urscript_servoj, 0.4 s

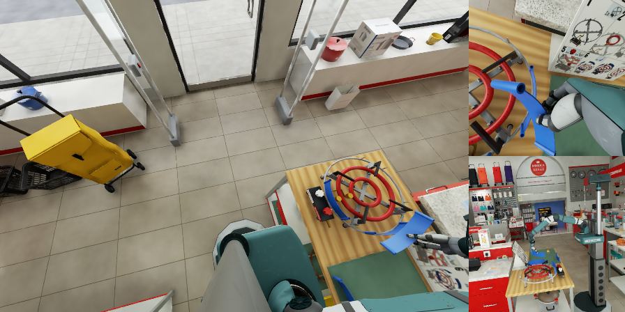R joints 0 62 64 59 36, 649 36 195, -56 35 -75, 60 -46 -65, 0, tips 15 33 124, 21 44 118, 4 44 115. Torso joints 843. Base. Head 77 66. Camera -46 231 921, 9 40 -91, 98 -22 0
servoj([-0.0072, 1.0792, 1.1119, 1.0355, 0.6277])
rq_move(255)
set_thumb([0.015, 0.033, 0.124])
set_index([0.021, 0.044, 0.118])
set_middle([0.004, 0.044, 0.115])
set_torso([0.843])
set_base([0.000, 0.000, 0.0000])
set_head([1.3492, 1.1490])

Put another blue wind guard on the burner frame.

servoj([-0.1527, 1.0032, 1.1430, 0.8942, 0.2483])
rq_move(254)
set_thumb([0.019, 0.063, 0.112])
set_index([0.019, 0.031, 0.110])
set_middle([0.006, 0.035, 0.108])
set_base([0.000, 0.000, -0.0003])
